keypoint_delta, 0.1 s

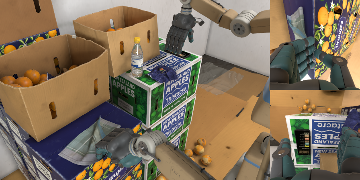R 280 566 1289, 0 100 0, -70 0 -72, 156, tips 0 -96 181, 43 93 184, 14 93 184, -14 93 184, -43 93 184. L -98 715 606, -56 68 48, 52 74 -43, 0, tips 0 9 176, 43 -11 182, 14 -11 182, -14 -11 182, -43 -11 182. Camera 1569, 0 57 82, 100 0 0

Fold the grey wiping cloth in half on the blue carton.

R500500500t500500500i500500500m500500500r500500500l500500500 L499493501t500484492i500509497m500509497r500509497l500509497
